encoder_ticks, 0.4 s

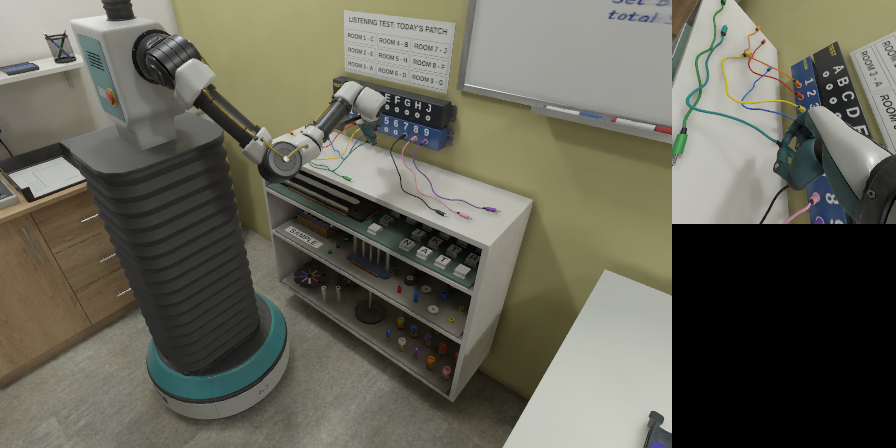R joints 20 37 96 64 -74 -61, 540 -355 964, 36 -9 -93, 48 87 11, 0, tips 19 35 106, 19 56 108, 7 45 62, -10 43 55, -22 42 50. Torso joints 408. Base. Camera -459 -1155 1549, 58 57 -58, 68 -73 -3
2276,2467,3143,2772,1206,1351,0,19,35,106,19,56,108,7,45,62,-10,43,55,-22,42,50,408,0,0,2048

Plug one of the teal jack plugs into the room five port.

2159,2492,3228,2634,1284,1655,0,19,43,102,21,47,102,7,45,62,-11,43,56,-21,42,51,408,0,0,2048
